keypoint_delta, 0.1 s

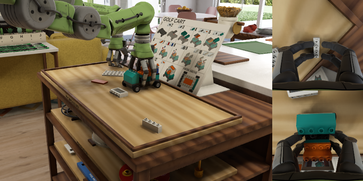R 26 354 1128, 0 100 0, -53 0 85, 60, tips 19 -39 146, 18 37 147, -18 37 147, -18 -39 147. L -88 385 1440, 1 100 1, 45 -1 89, 17, tips 18 17 131, 18 -17 130, -18 -16 131, -18 17 130. Base. Camera 404, 0 34 94, 100 -1 0

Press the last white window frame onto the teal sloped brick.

R500501500502499497498499505t500499500i500502500m500502500r500499500 L499504498495500493501500505t500497500i500505500m500505500r500497501 B500500500
